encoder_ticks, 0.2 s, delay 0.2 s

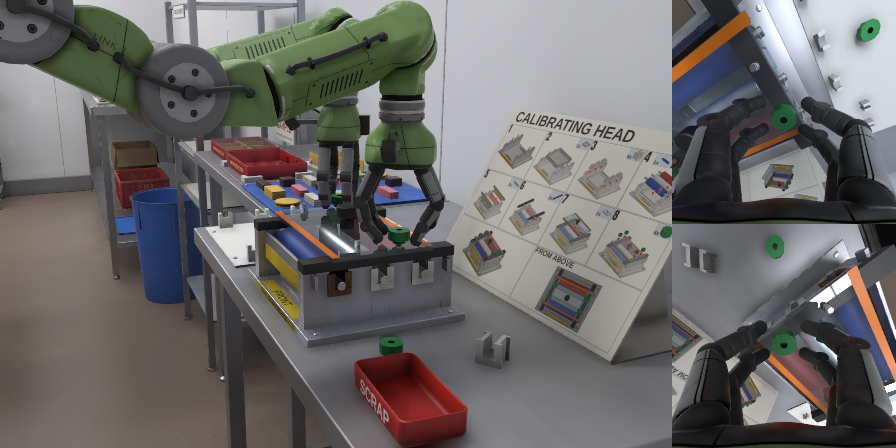R joints -9 -5 55 56 130 134 -4, 517 -126 119, 0 0 -100, -80 60 0, 36, tips 18 -26 147, 18 26 147, -18 26 146, -18 -26 147. L joints -13 -2 53 54 131 133 23, 520 95 119, 0 0 -100, 52 86 0, 37, tips 18 26 147, 18 -27 147, -18 -26 147, -18 26 147. Torso joints 848. Base. Camera 98 -925 381, 36 89 -27, 93 -38 0
1940,1991,2671,2687,3527,3575,2007,36,18,-26,147,18,26,147,-18,26,146,-18,-26,147,1900,2020,2655,2667,3538,3565,2306,37,18,26,147,18,-27,147,-18,-26,147,-18,26,147,848,0,0,2048

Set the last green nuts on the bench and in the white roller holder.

1938,2000,2591,2792,3481,3641,2534,36,18,-26,147,18,26,147,-18,25,147,-18,-26,147,1914,1979,2738,2603,3565,3522,1753,36,18,26,147,18,-27,146,-18,-26,147,-18,26,147,847,0,0,2048
